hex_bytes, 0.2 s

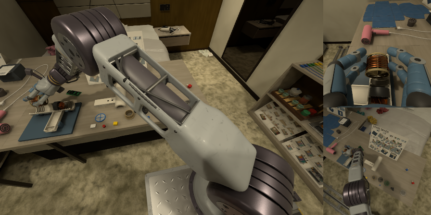R -615 418 404, -85 47 -22, -24 2 97, 42, tips 19 -29 146, 18 29 146, -18 32 147, -18 -32 147. Base. Camera 559, 0 78 63, 100 0 0

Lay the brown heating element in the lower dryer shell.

73283891878487B810AA28008008008008008008007F37F3800800800800800800
